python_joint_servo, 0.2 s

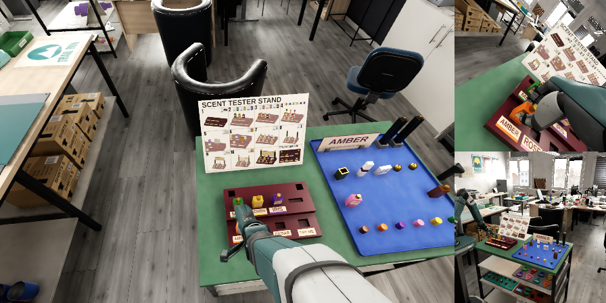R joints -95 28 131 -18 1, 1 473 80, -1 4 -100, -8 100 4, 17, tips 14 31 124, 21 63 125, 4 63 125. Torso joints 692. Base. Head 87 53. Camera -56 247 776, 3 61 -80, 100 -5 0
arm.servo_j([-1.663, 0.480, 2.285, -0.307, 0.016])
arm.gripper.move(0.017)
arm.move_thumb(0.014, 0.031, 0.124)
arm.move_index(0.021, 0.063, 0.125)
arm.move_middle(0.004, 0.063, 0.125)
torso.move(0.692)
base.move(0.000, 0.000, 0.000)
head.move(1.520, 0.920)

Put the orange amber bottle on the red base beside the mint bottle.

arm.servo_j([-1.663, 0.495, 2.283, -0.321, 0.017])
arm.gripper.move(0.002)
arm.move_thumb(0.016, 0.047, 0.119)
arm.move_index(0.020, 0.053, 0.122)
arm.move_middle(0.004, 0.058, 0.123)
